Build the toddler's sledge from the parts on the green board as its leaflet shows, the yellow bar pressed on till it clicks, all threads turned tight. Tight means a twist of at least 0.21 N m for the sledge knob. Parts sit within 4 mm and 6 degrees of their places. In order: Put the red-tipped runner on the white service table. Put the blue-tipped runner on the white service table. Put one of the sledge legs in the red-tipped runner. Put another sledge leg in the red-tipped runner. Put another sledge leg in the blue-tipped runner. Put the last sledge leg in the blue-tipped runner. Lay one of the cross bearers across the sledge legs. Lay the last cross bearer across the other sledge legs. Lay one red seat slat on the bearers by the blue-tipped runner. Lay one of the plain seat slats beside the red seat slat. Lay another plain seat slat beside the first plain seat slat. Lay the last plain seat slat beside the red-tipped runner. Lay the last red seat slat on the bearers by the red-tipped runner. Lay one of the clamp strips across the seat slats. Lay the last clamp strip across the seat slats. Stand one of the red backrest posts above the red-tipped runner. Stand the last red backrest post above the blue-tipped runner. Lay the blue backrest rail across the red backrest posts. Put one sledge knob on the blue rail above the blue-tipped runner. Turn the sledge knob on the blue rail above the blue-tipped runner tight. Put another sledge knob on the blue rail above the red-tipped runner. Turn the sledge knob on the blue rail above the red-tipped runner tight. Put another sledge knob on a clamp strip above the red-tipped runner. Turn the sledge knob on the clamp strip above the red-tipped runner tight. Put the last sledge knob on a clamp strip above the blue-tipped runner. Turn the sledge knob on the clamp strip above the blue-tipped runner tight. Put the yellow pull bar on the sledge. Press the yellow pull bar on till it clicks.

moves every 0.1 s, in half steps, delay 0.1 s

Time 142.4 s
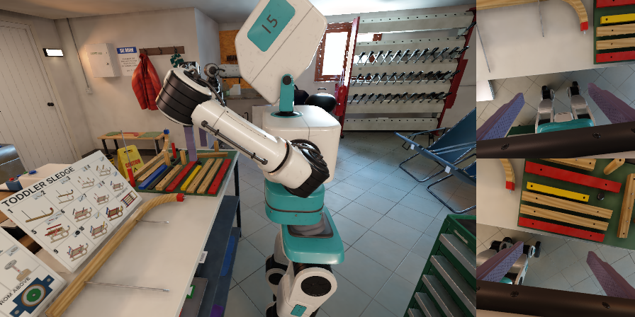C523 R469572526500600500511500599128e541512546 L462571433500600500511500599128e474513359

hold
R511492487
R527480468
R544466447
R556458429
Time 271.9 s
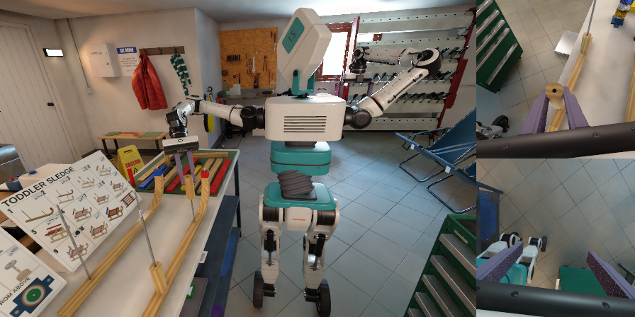C523 R656561555500600500599500484128e688507487 L452598424522577440406500465029e442545539

L500566500
L500570500
L500572500
L500570500
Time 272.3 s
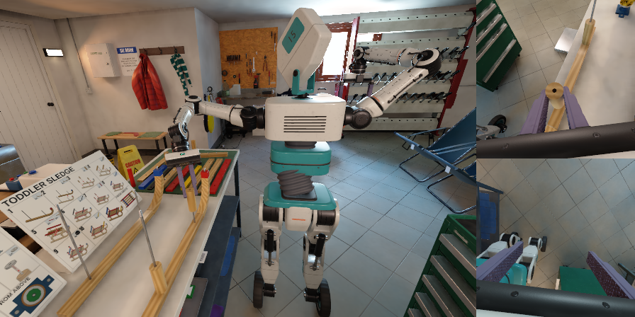C523 R656561555500600500599500484128e688507487 L452614424522577440406500465029e441546538

L499560502
L499548502500500500500
L500532500
L500520500
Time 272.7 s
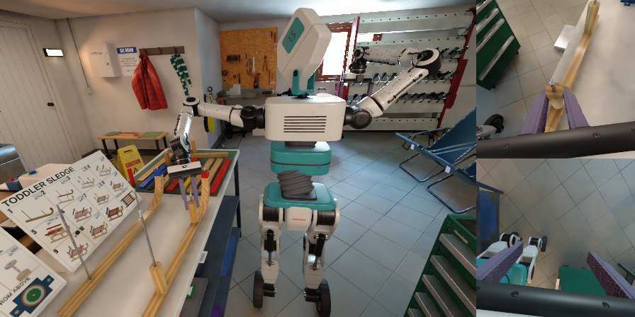C523 R656561554500600500599500484128e688507487 L452626424523577440406500465029e440548535

hold
hold
L500500500
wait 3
L500500500500500500519
hold
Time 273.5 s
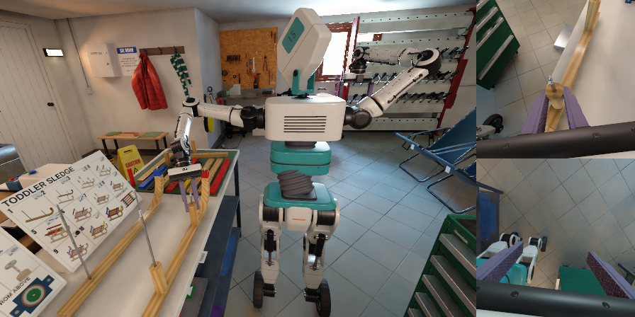C523 R656561555500600500599500484128e688507487 L452628424522577440406500465029e439549534

hold
hold
hold
hold
L498486508
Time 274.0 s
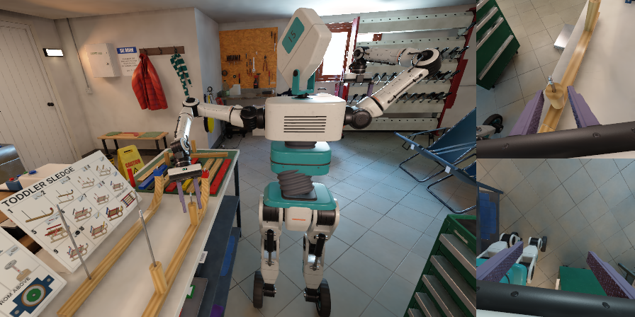C523 R656561554500600500599500484128e688507487 L452628424522577440406500465048e439549534

L491458523
L488442532
L488440532
L493458524e516484528
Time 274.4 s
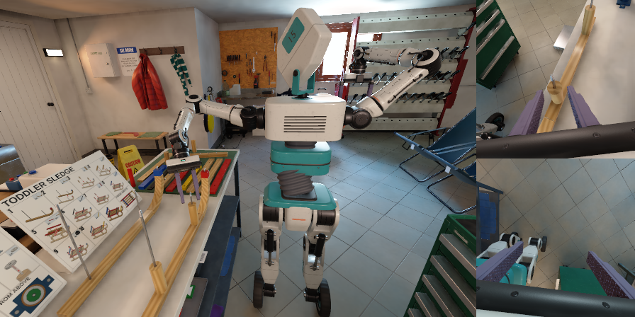C523 R656561555500600500599500484128e688507487 L449618429522577440406500465048e442545540

L497482512e508486510
L499496502e502496501
hold
hold
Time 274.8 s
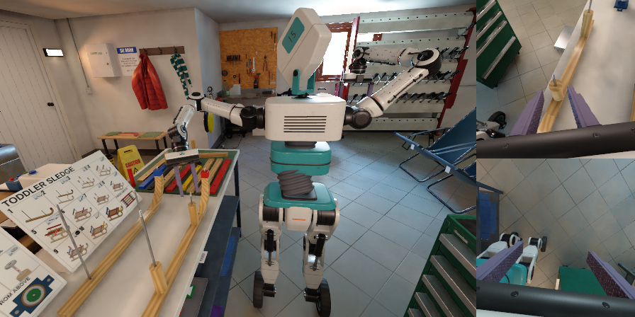C523 R656561554500600500599500484128e688507487 L449614432522577440406500465048e444543544

hold
hold
L498502499
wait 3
L493492531500510500500
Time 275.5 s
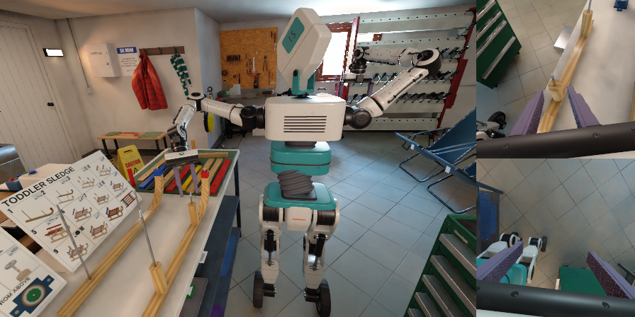C523 R656561554500600500599500484128e688507487 L448615431522577440406500465048e444543544

L486482566502520501500
L480472595503528502500
L474470613504534500500
L473468619505538499500e610456589
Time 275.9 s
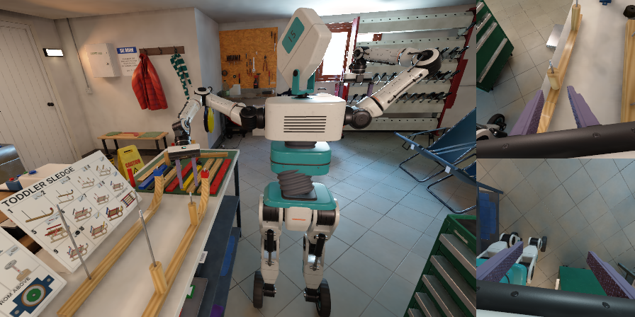C523 R656561555500600500599500484128e688506487 L446611445513578439402499478048e454537556

L473468622505538499500e619464578
L472468623505536499500e623478567
L472470623505536499500
L471474625505538499500
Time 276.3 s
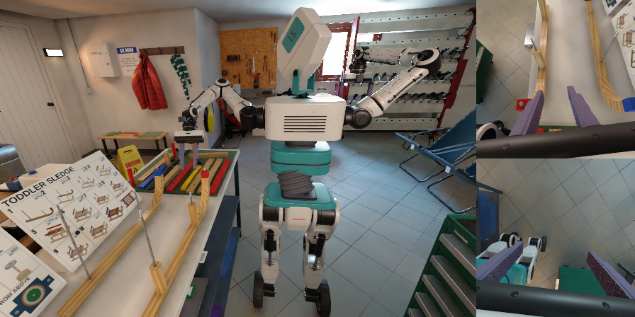C523 R656561555500600500599500484128e688506487 L440604472496580440400500507048e480529574

L473478626505538499500e613496529
L472482628507538497500e603492515
L472484628507538497500e590496505
L473488631507538497500e577498500
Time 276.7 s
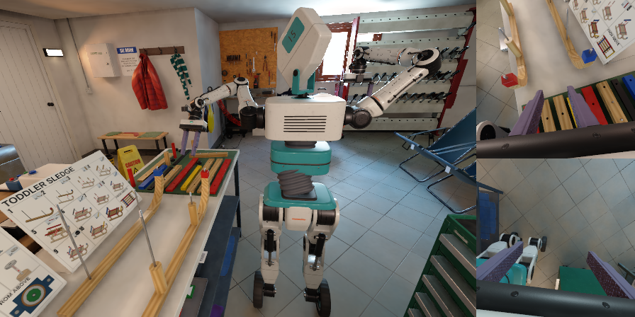C523 R656561555500600500599500484128e688506487 L434598500479582447407500536048e506529581

L472492632507540497500e565496497
L473498631507540497500e550496495
L473500631505538496500e536496494
L473502633505538496500e525494494
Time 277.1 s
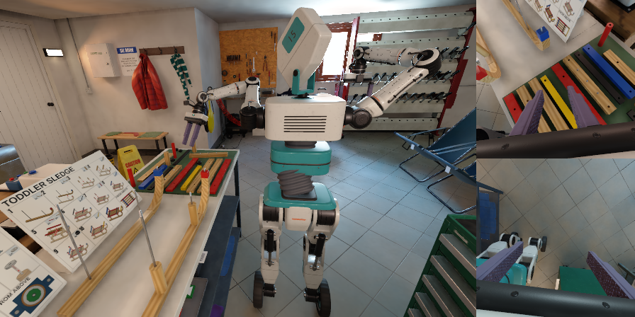C523 R656561555500600500599500484128e688506487 L428597529466584458422500563048e521529581

L473506633505540496500e516494496
L474510632505540496500e507496497
L475514630505540496500e496498500
L477518631505540496500e487500502
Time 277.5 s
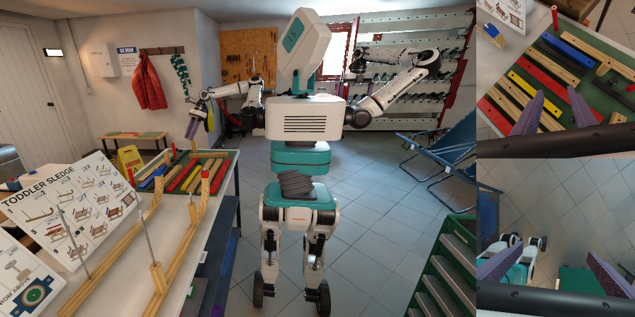C523 R656561554500600500599500484128e688507487 L423598558458586471444501583048e525529580

L475524630505538496500e479502504
L476528628505538496500e470508507
L476532628503538495500e464512509
L477536627502538497500e456518511
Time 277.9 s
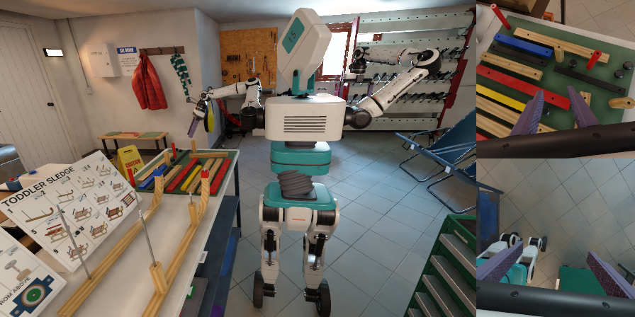C523 R656561554500600500599500484128e688507487 L418603587455588486471501596048e521531581

L477540624502538497500e452524511
L478540622503538495500e443528510
L478538618503536495500e438532507
L482532599504530498500e444530504
